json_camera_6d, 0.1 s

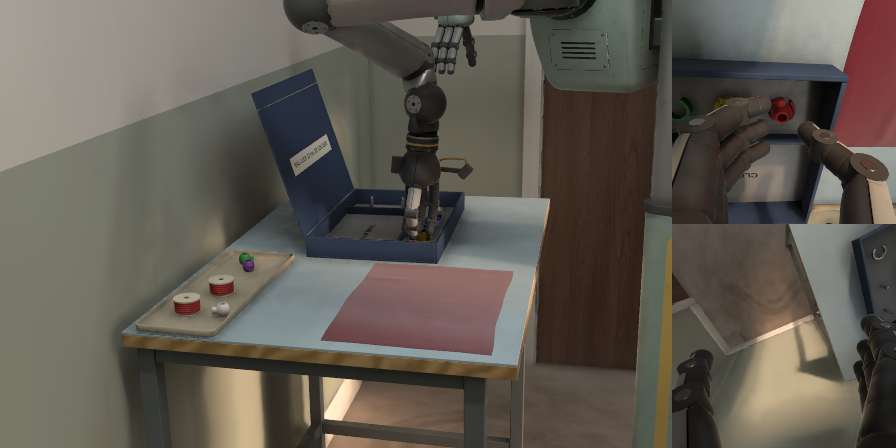R 283 -374 2103, 4 96 28, -58 25 -78, 126, tips 0 -75 145, 23 74 147, 0 74 147, -23 74 147. L 149 7 1689, -5 97 25, -29 22 -93, 24, tips 0 22 145, 23 -20 147, 0 -21 147, -23 -19 146. Base. Camera 535, -4 -96 -28
{"right": {"position": [0.283, -0.374, 2.103], "rotation": [0.813, 0.132, -0.568, -0.582, 0.245, -0.776], "gripper": 0.126, "thumb": [0.000, -0.075, 0.145], "index": [0.023, 0.074, 0.147], "middle": [0.000, 0.074, 0.147], "ring": [-0.023, 0.074, 0.147]}, "left": {"position": [0.149, 0.007, 1.689], "rotation": [0.956, 0.121, -0.268, -0.289, 0.223, -0.931], "gripper": 0.024, "thumb": [0.000, 0.022, 0.145], "index": [0.023, -0.020, 0.147], "middle": [0.000, -0.021, 0.147], "ring": [-0.023, -0.019, 0.146]}, "base": [0.000, 0.000, 0.000]}

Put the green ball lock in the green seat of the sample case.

{"right": {"position": [0.283, -0.374, 2.103], "rotation": [0.813, 0.133, -0.568, -0.582, 0.245, -0.776], "gripper": 0.126, "thumb": [0.000, -0.075, 0.145], "index": [0.023, 0.074, 0.147], "middle": [0.000, 0.074, 0.147], "ring": [-0.023, 0.074, 0.147]}, "left": {"position": [0.123, -0.018, 1.672], "rotation": [0.957, 0.112, -0.266, -0.285, 0.227, -0.931], "gripper": 0.035, "thumb": [0.000, 0.028, 0.145], "index": [0.023, -0.026, 0.146], "middle": [0.000, -0.026, 0.147], "ring": [-0.023, -0.026, 0.146]}, "base": [0.000, 0.000, 0.000]}
